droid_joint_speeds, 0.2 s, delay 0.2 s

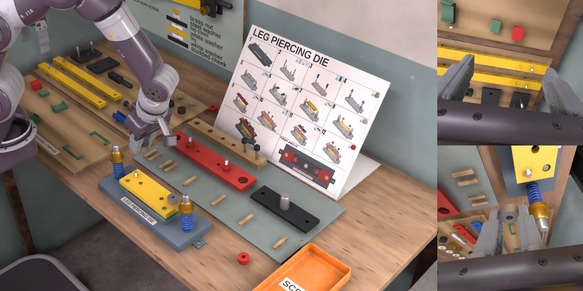R joints 44 14 34 103 23 48 -151, 308 -334 116, -1 40 -92, -100 1 1, 24. L joints 5 0 34 109 0 36 -5, 369 217 157, 1 0 -100, 0 100 0, 94. Torso joints 692. Base. Camera -319 -1222 934, 56 56 -61, 71 -71 0

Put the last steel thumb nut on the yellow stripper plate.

[-0.01, 0.00, 0.00, 0.00, 0.01, -0.01, -0.01, 0.99, 0.01, 0.01, 0.00, -0.01, 0.00, 0.00, -0.01, 0.00, 0.000, -0.022, -0.007, 0.00]
